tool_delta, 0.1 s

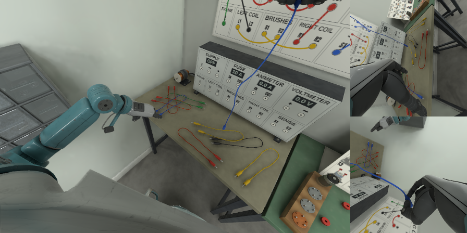R 264 62 375, 36 51 78, -91 0 41, 1, tips 18 35 106, 20 58 108, 6 45 63. L -121 454 365, -5 92 39, -99 0 -13, 71, tips 15 12 123, 15 -104 124, 6 -44 74. Base. Head 21 51. Camera 618, 0 77 64, 100 0 0

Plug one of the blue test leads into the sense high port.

R489503494495498497499t501510495i501490494m500500500 L500500500500500500501t500500500i500498500m500500500 B500500500
